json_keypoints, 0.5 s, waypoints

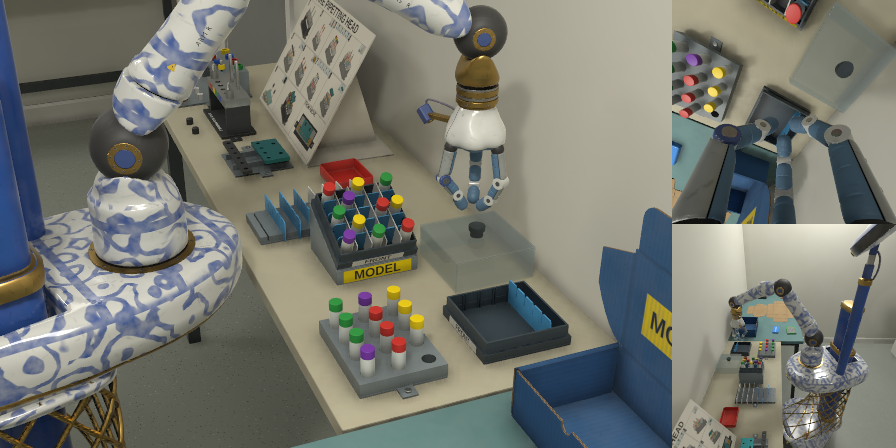R 466 -288 182, -1 -2 -100, 95 -31 -1, 16, tips 0 -16 147, 14 8 146, -13 8 146. Base. Camera -450 -1193 818, 52 71 -47, 80 -60 -2
{"arm": {"points": [468.0, -285.3, 302.0, 449.4, -282.7, 182.1, 483.2, -293.7, 181.9], "thumb": [0.0, -15.8, 146.5], "index": [13.8, 8.1, 146.5], "middle": [-13.3, 8.0, 146.2]}, "base": [0.0, 0.0, 0.000]}

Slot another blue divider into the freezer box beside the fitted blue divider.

{"arm": {"points": [419.8, -97.7, 313.9, 401.3, -93.9, 194.0, 435.0, -104.6, 193.7], "thumb": [0.0, -16.2, 146.5], "index": [13.6, 8.0, 146.5], "middle": [-13.4, 8.0, 146.2]}, "base": [0.0, -0.1, 0.000]}
